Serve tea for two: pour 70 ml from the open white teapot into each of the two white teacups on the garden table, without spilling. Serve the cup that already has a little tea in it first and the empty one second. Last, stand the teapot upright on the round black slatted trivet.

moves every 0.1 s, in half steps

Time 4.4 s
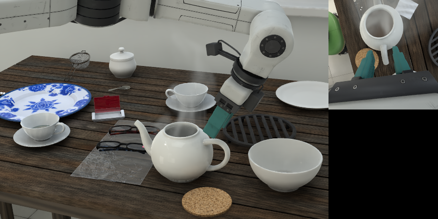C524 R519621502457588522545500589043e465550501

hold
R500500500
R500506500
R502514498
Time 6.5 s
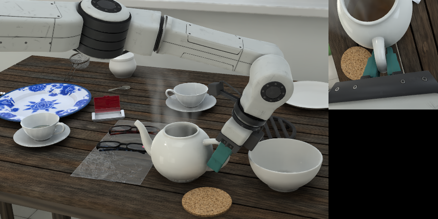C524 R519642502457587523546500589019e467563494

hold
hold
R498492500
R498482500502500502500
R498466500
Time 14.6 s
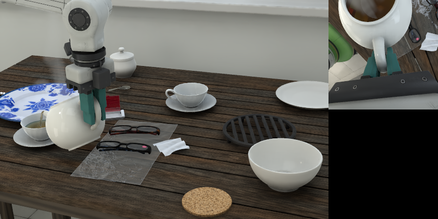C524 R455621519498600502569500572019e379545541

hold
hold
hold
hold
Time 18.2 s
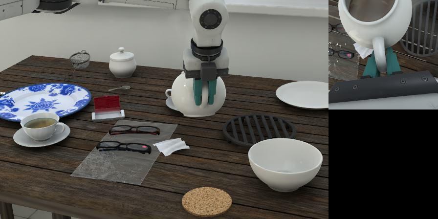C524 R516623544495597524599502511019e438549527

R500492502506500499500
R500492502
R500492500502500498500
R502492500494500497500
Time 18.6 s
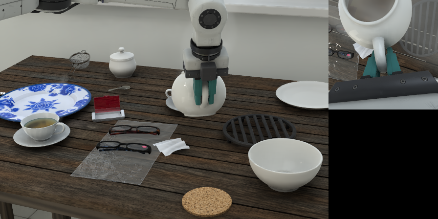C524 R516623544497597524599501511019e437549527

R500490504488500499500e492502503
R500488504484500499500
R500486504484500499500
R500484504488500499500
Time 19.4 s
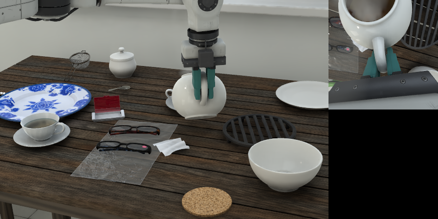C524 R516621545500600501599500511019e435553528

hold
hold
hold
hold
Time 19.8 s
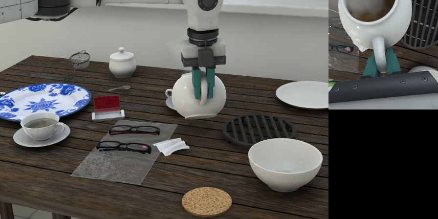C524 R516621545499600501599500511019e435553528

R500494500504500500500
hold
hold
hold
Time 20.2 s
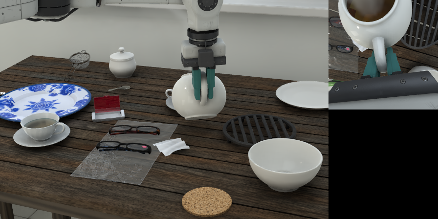C524 R516621545500600501599500511019e435553528

R500492502
hold
R502490502
hold
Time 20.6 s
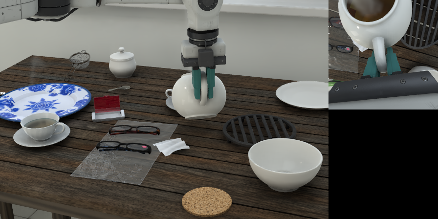C524 R516621545499600501599500511019e436553528

hold
hold
hold
hold
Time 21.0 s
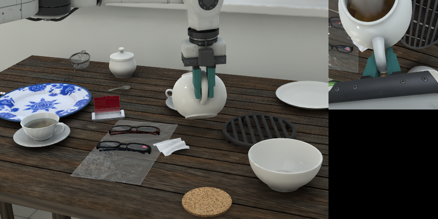C524 R516620545500600501599500511019e436553528

hold
hold
hold
hold
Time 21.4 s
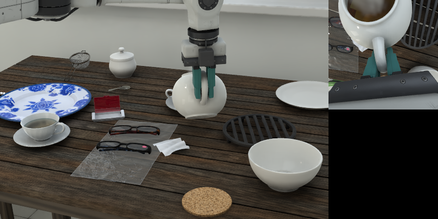C524 R516620545500600501599500511019e436553528

hold
hold
hold
hold
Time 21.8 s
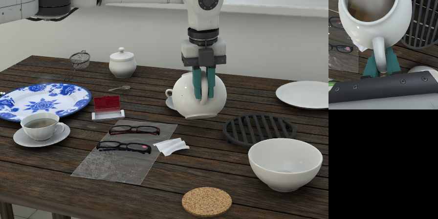C524 R516620545500600501599500511019e436553528

hold
hold
hold
hold
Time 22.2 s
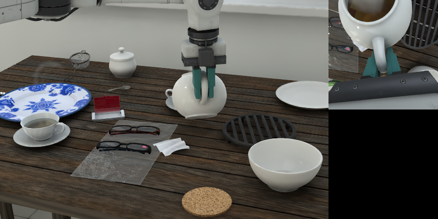C524 R516620545499600501599500511019e436553528

hold
hold
hold
hold
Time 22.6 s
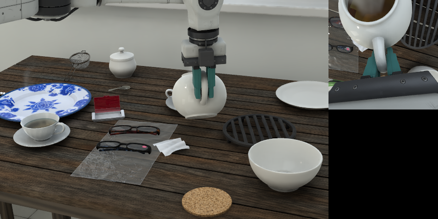C524 R516620545500600501599500511019e436553528

hold
hold
hold
hold
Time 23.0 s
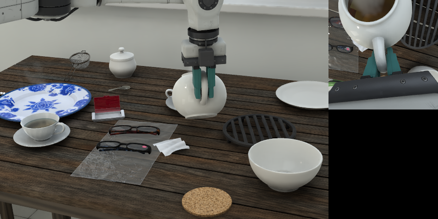C524 R516620545500600501599500511019e436553528

hold
hold
R500494502506500501500
R500498500514500501500
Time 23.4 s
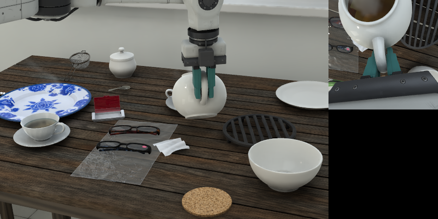C524 R516620545499600501599500511019e436552528

R500504496524500502500
R501506494528500503500
R500506496528500503500e506476497
R506500497520502502500
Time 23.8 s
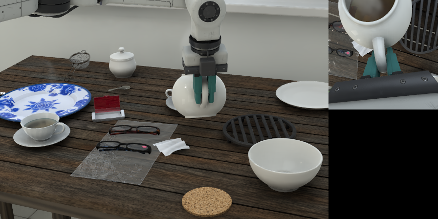C524 R516623545498599517599500511019e436550528

R512494495514506501500
R521496492514510501500
R529498491518512502500
R537502487524516500500
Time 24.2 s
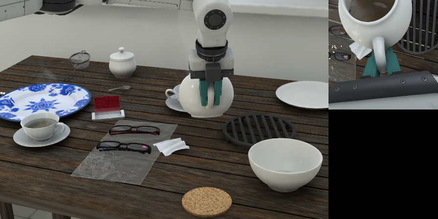C524 R520624543498597525600501505019e440549525

R543506486530518499500
R548510484532520499500e543492468
R554510485530522499500e544496464
R560512485526524498500e542502462
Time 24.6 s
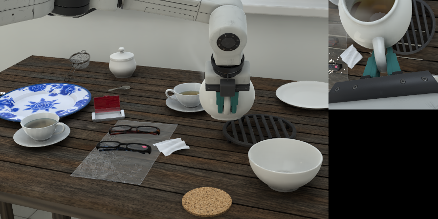C524 R530627540504590543599500489019e449549518

R562514486522526498500e538510461
R555518487516524497500e533518465
R545518490510518499500e525522470
R529516495506512499500e516514479
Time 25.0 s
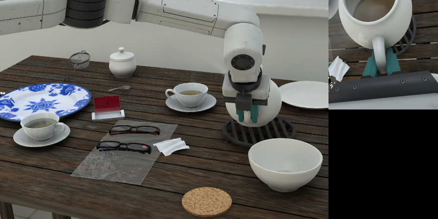C524 R542632537513587548596501472019e456554511

R514512497e507508489
R504508500e503504494
R500510500e500506498
R500504502e500500498
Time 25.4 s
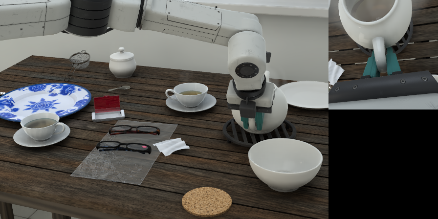C524 R544636537514587548595501470019e458557509

R500504502e500500498
R502500500506500497500e502496498
hold
hold
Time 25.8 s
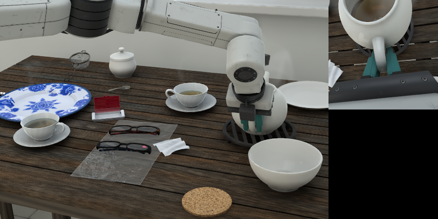C524 R544637537515586549595500470019e458557509

hold
R500500500498500500523
hold
hold
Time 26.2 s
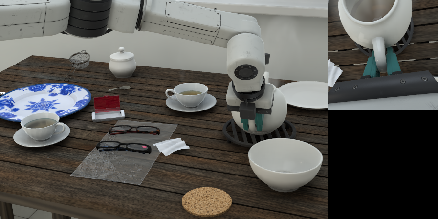C524 R544637537515587548595500470019e458557509

hold
hold
hold
R500498498500500500517
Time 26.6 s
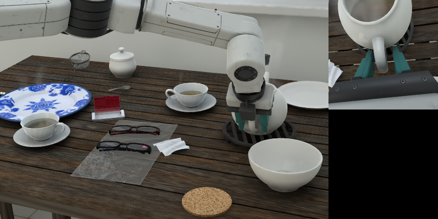C524 R544637537515586548595500470042e458557509

R499490494
R495474488
R492450481
R490430473
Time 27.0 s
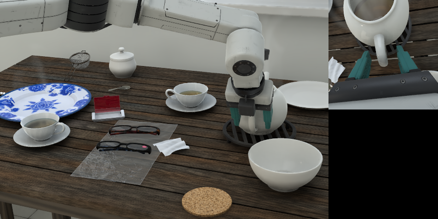C524 R543633535515586548595500470060e456553511

R490414473e489438513
R492408477e491436509
R495408484e491442505
R497418488e492454503
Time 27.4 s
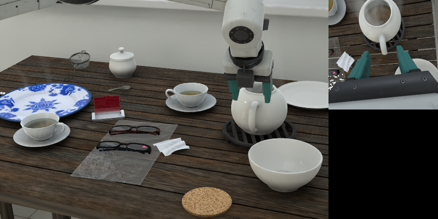C524 R542613530515586549595500470060e454540513

R499436494e494466501
R498462498e496478500
R498482498
hold
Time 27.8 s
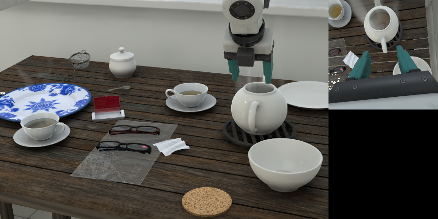C524 R541603529515586548595500470060e453535514

hold
hold
hold
hold
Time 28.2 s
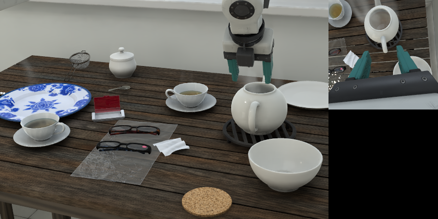C524 R541603529515586548595500470060e453535514

hold
R500500498
hold
hold
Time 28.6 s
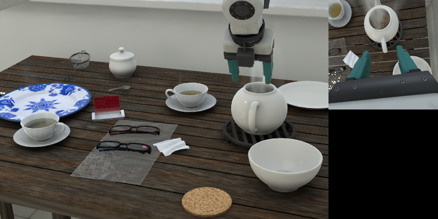C524 R541604528515586548595500470060e453535513

hold
hold
hold
hold
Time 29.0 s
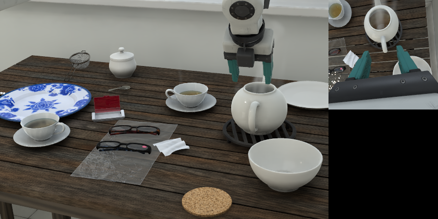C524 R541604528515586548595500470060e453535513

hold
hold
hold
hold
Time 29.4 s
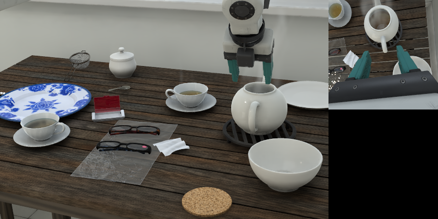C524 R541604528515586548595500470060e453535513

hold
hold
hold
hold
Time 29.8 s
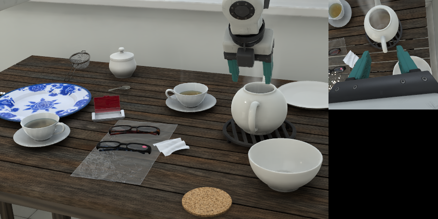C524 R541604528515586548595500470060e453535513

done
